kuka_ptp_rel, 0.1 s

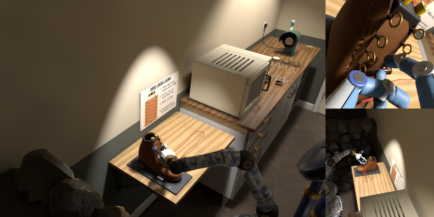R joints -3 25 32 80 -80 76 168, 663 49 969, 64 -63 -43, -58 -77 28, 23, tips 0 28 103, 13 8 147, -13 8 147. Torso joints 256. Base. Camera 121 1125 2038, 38 -75 -54, -87 -48 5

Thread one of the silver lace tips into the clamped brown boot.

PTP_REL {A1 0.00, A2 -0.32, A3 -0.09, A4 1.27, A5 -0.08, A6 -0.23, A7 1.02}
